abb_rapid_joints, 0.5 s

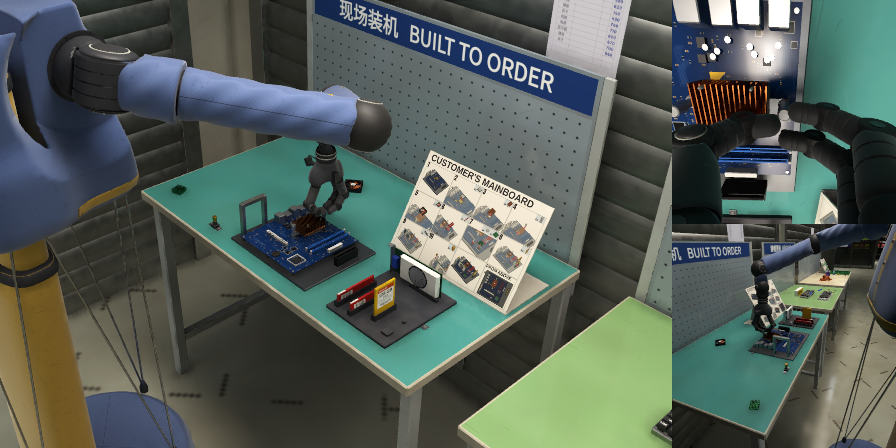R joints 75 49 -97 104 -74 -14 150, 688 -303 57, 0 1 -100, 99 -13 0, 2, tips 0 -15 159, 15 13 162, -15 5 158. Torso joints 850. Base. Camera -778 -1670 1309, 62 56 -54, 67 -74 1
MoveAbsJ [74.8,49.5,-97.1,103.9,-73.6,-14.1,150.4], vmax, fine, tool0;
g_MoveTo 1.6;
Set_thumb [0.0,-14.9,159.2];
Set_index [15.2,13.1,161.5];
Set_middle [-15.2,5.2,157.8];
Set_torso [850.4];
Set_base [0.0,0.0,0.0];

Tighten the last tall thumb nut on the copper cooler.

MoveAbsJ [74.7,49.5,-96.9,103.9,-73.6,-13.8,157.4], vmax, fine, tool0;
g_MoveTo 0.0;
Set_thumb [0.0,-9.5,155.2];
Set_index [15.2,4.4,157.0];
Set_middle [-15.2,5.7,157.3];
